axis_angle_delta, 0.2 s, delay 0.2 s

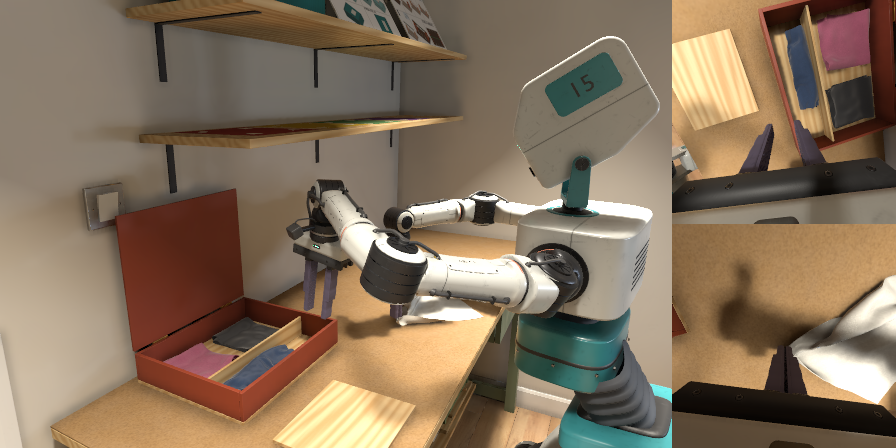R 467 56 40, 0 0 -100, -27 -96 0, 2. L 477 361 156, 13 1 -99, 99 3 13, 38. Base. Camera -179 1092 596, 62 -75 -25, -77 -63 -1

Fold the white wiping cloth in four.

right position: -0.3 3.4 -0.6; rotation: 0.66 -0.72 0.23 0.2; gripper: 0.3
left position: -2.0 -0.4 -0.4; rotation: -0.21 0.77 -0.61 3.1
base: 0.0 0.0 0.0
